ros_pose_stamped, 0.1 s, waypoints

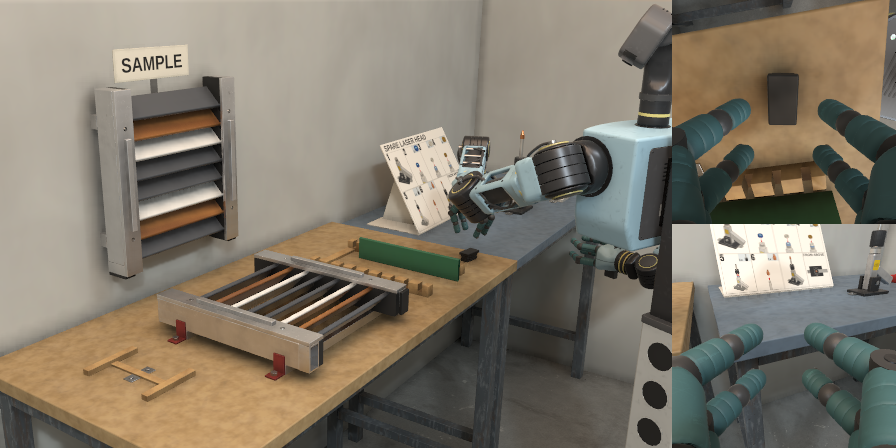R 384 -226 46, 100 1 0, 1 -100 0, 26, tips 18 -21 131, 19 21 131, -19 21 131, -19 -21 131. L 548 21 89, 0 -1 -100, -97 -25 0, 44, tips 19 30 131, 19 -30 131, -19 -30 131, -19 29 131. Base. Camera -914 1356 694, 81 -50 -29, -52 -85 1
right_pose: {position: {x: 0.3842, y: -0.2256, z: 0.0461}, orientation: {x: -0.707, y: -0.005, z: -0.708, w: 0.002}}
right_gripper: {position: 0.0263}
right_thumb: {thumb_x: 0.0183, thumb_y: -0.0213, thumb_z: 0.1310}
right_index: {index_x: 0.0186, index_y: 0.0212, index_z: 0.1309}
right_middle: {middle_x: -0.0186, middle_y: 0.0210, middle_z: 0.1311}
right_ring: {ring_x: -0.0186, ring_y: -0.0212, ring_z: 0.1309}
left_pose: {position: {x: 0.5480, y: 0.0214, z: 0.0887}, orientation: {x: 0.790, y: -0.613, z: 0.002, w: 0.002}}
left_gripper: {position: 0.0436}
left_thumb: {thumb_x: 0.0186, thumb_y: 0.0300, thumb_z: 0.1313}
left_index: {index_x: 0.0186, index_y: -0.0299, index_z: 0.1310}
left_middle: {middle_x: -0.0186, middle_y: -0.0300, middle_z: 0.1313}
left_ring: {ring_x: -0.0186, ring_y: 0.0295, ring_z: 0.1314}
base: {forward: 0.0000, left: 0.0000, turn_left: 0.000}

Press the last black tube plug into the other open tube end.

right_pose: {position: {x: 0.3845, y: -0.2255, z: 0.0462}, orientation: {x: -0.703, y: -0.001, z: -0.711, w: -0.003}}
right_gripper: {position: 0.0262}
right_thumb: {thumb_x: 0.0183, thumb_y: -0.0220, thumb_z: 0.1310}
right_index: {index_x: 0.0186, index_y: 0.0226, index_z: 0.1309}
right_middle: {middle_x: -0.0186, middle_y: 0.0216, middle_z: 0.1311}
right_ring: {ring_x: -0.0186, ring_y: -0.0214, ring_z: 0.1310}
left_pose: {position: {x: 0.5482, y: 0.0215, z: 0.0500}, orientation: {x: 0.787, y: -0.616, z: 0.006, w: 0.003}}
left_gripper: {position: 0.0435}
left_index: {index_x: 0.0186, index_y: -0.0297, index_z: 0.1309}
left_middle: {middle_x: -0.0186, middle_y: -0.0301, middle_z: 0.1312}
left_ring: {ring_x: -0.0186, ring_y: 0.0296, ring_z: 0.1314}
base: {forward: 0.0002, left: -0.0007, turn_left: -0.001}
